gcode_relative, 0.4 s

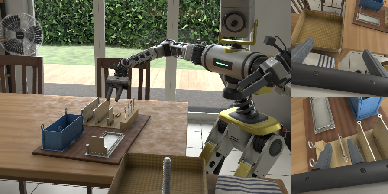R 438 -402 142, 56 50 -66, 67 -75 0, 35. L 339 357 367, 63 -48 -62, -63 -77 -4, 110. Base. Camera 1099 1088 635, -47 -83 -29, -87 49 1

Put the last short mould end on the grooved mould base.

T1 G91 G1 X-10.5 Y-15.5 Z-9.3 A-0.1 B-0.5 C4.2 S35.0
